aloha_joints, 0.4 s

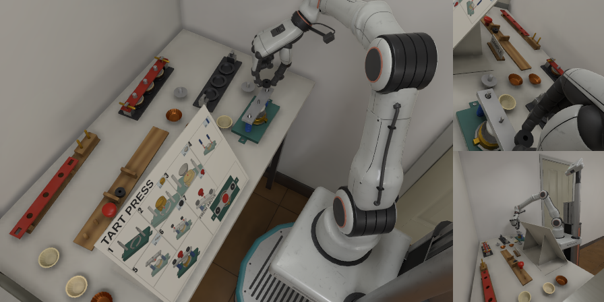R joints 49 18 96 12 95 -130, 478 -269 137, -6 14 -99, 74 67 5, 11, tips 22 44 176, 22 89 178, 9 64 90, -14 60 80, -31 60 72. Torso joints 455. Base. Camera 152 467 973, 29 -45 -84, -83 -56 2
[0.863, 0.316, 1.677, 0.204, 1.652, -2.277, 0.08, 0.022, 0.044, 0.176, 0.022, 0.089, 0.178, 0.009, 0.064, 0.090, -0.014, 0.060, 0.080, -0.031, 0.060, 0.072, 0.455, 0.000, 0.000, 0.000]

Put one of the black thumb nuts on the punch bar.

[0.874, 0.322, 1.674, 0.192, 1.649, -2.277, 0.00, 0.023, 0.057, 0.172, 0.024, 0.075, 0.174, 0.009, 0.064, 0.090, -0.014, 0.060, 0.079, -0.031, 0.060, 0.072, 0.455, 0.000, 0.000, 0.000]
